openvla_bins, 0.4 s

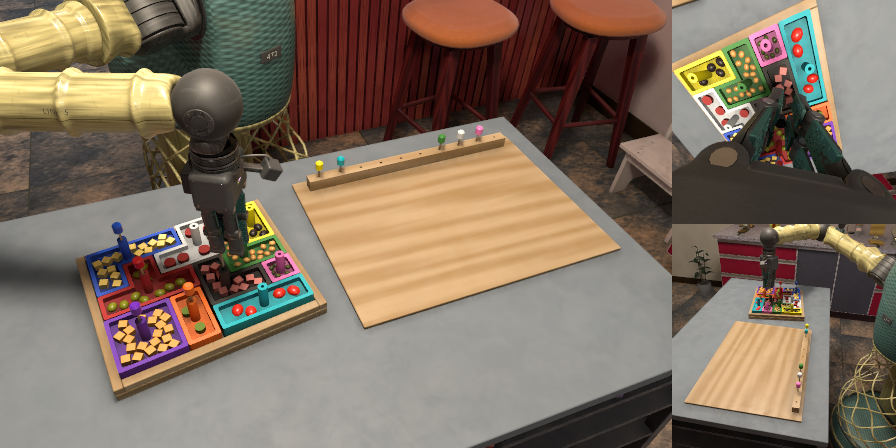R -162 21 847, -2 73 69, -15 68 -72, 14. Base. Camera 748, 2 -73 -69

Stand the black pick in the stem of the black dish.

127 131 130 128 128 128 14 128 128 128
